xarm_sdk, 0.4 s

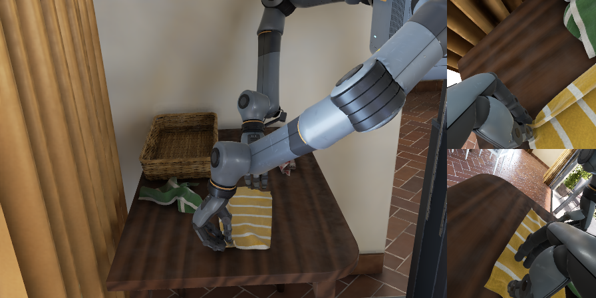R 423 -70 53, -2 0 -100, 10 100 0, 30, tips 16 24 123, 26 70 125, 6 69 125, -15 70 121. L 541 160 22, -37 0 -93, -93 1 37, 0, tips 16 -32 123, 23 -46 123, 6 -46 124, -13 -48 121. Base. Camera 538 1063 648, -1 -92 -40, -100 3 -4
right.set_servo_cartesian([423.2, -70.0, 52.9, -179.9, -1.4, 174.4])
right.set_gripper_position(262)
right.move_thumb(16.5, 23.6, 123.3)
right.move_index(25.6, 70.0, 125.0)
right.move_middle(5.6, 69.4, 124.8)
right.move_ring(-14.6, 69.8, 121.0)
left.set_servo_cartesian([541.4, 160.2, 21.5, 158.5, 0.1, -90.4])
left.set_gripper_position(0)
left.move_thumb(16.1, -32.3, 123.3)
left.move_index(23.4, -46.1, 123.4)
left.move_middle(5.6, -45.7, 123.9)
left.move_ring(-12.6, -47.8, 121.1)
base.move(0.0, 0.0, 0.0)

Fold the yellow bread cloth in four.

right.set_servo_cartesian([407.2, -62.3, 38.5, -180.8, 0.2, 185.1])
right.set_gripper_position(263)
right.move_thumb(16.6, 23.6, 123.4)
right.move_index(26.0, 70.8, 124.7)
right.move_middle(5.6, 69.5, 124.8)
right.move_ring(-15.0, 69.8, 121.0)
left.move_thumb(19.1, -51.7, 117.0)
left.move_index(22.2, -36.2, 119.7)
left.move_middle(5.6, -41.8, 121.3)
left.move_ring(-13.1, -48.0, 121.1)
base.move(-0.1, 0.0, 0.0)
